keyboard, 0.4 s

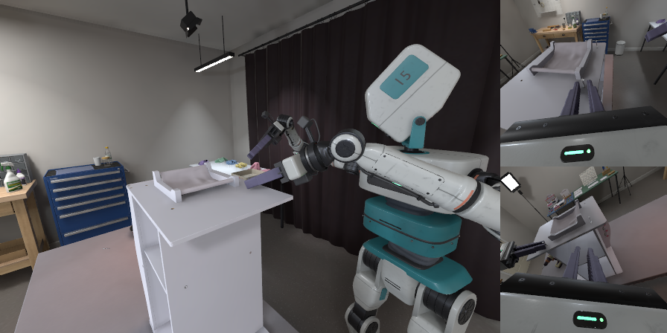R 4 134 825, -61 47 -64, -36 55 75, 18. L 1 168 553, -76 43 49, 54 0 84, 18. Base. Camera 703, -1 22 98, 100 3 0

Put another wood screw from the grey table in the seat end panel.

L> d5 r4 s3
